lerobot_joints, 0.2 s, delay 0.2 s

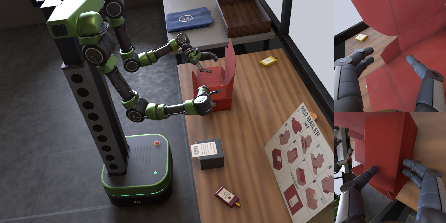R joints 14 10 96 82 -103 84, 553 -131 91, 25 62 -74, 22 -78 -58, 56, tips 0 -38 146, 12 36 146, -12 35 147. L joints 11 -3 111 55 -87 22, 591 163 96, 87 -30 -40, -45 -82 -35, 72, tips 0 45 145, 12 -44 147, -12 -44 146. Torso joints 558. Base. Camera 518 -1466 1235, -11 74 -67, 99 2 -15
{"right_j1.pos": 13.7, "right_j2.pos": 10.4, "right_j3.pos": 95.5, "right_j4.pos": 82.0, "right_j5.pos": -103.3, "right_j6.pos": 84.4, "right_grip.pos": 44, "right_thumb_x.pos": 0.0, "right_thumb_y.pos": -37.5, "right_thumb_z.pos": 145.8, "right_index_x.pos": 11.5, "right_index_y.pos": 35.7, "right_index_z.pos": 146.5, "right_middle_x.pos": -11.5, "right_middle_y.pos": 35.2, "right_middle_z.pos": 146.6, "left_j1.pos": 10.9, "left_j2.pos": -3.2, "left_j3.pos": 110.9, "left_j4.pos": 54.7, "left_j5.pos": -86.8, "left_j6.pos": 22.4, "left_grip.pos": 57, "left_thumb_x.pos": 0.0, "left_thumb_y.pos": 45.4, "left_thumb_z.pos": 145.4, "left_index_x.pos": 11.5, "left_index_y.pos": -43.8, "left_index_z.pos": 146.5, "left_middle_x.pos": -11.5, "left_middle_y.pos": -43.8, "left_middle_z.pos": 146.4, "t1.pos": 558.0, "forward.pos": 0.0, "left.pos": 0.0, "turn_left.pos": 0.0}

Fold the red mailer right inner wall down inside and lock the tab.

{"right_j1.pos": 13.7, "right_j2.pos": 10.5, "right_j3.pos": 95.3, "right_j4.pos": 81.9, "right_j5.pos": -103.4, "right_j6.pos": 84.2, "right_grip.pos": 42, "right_thumb_x.pos": 0.0, "right_thumb_y.pos": -34.4, "right_thumb_z.pos": 144.8, "right_index_x.pos": 11.5, "right_index_y.pos": 35.3, "right_index_z.pos": 146.6, "right_middle_x.pos": -11.5, "right_middle_y.pos": 35.5, "right_middle_z.pos": 146.7, "left_j1.pos": 0.9, "left_j2.pos": -7.6, "left_j3.pos": 119.2, "left_j4.pos": 43.5, "left_j5.pos": -75.3, "left_j6.pos": 50.3, "left_grip.pos": 58, "left_thumb_x.pos": 0.0, "left_thumb_y.pos": 45.7, "left_thumb_z.pos": 145.4, "left_index_x.pos": 11.5, "left_index_y.pos": -44.2, "left_index_z.pos": 146.5, "left_middle_x.pos": -11.5, "left_middle_y.pos": -44.0, "left_middle_z.pos": 146.6, "t1.pos": 557.9, "forward.pos": -0.1, "left.pos": -0.2, "turn_left.pos": 0.0}
